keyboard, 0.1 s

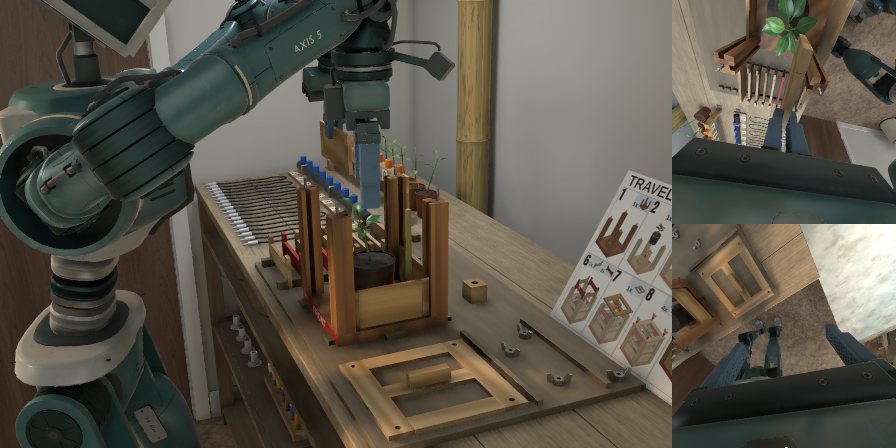R 25 243 833, -1 100 0, 3 0 -100, 110. L -17 293 1354, -8 97 25, -94 1 -33, 7. Base. Camera 638, -1 33 94, 100 4 0

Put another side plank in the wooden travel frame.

L> a6 r6 s22 x7
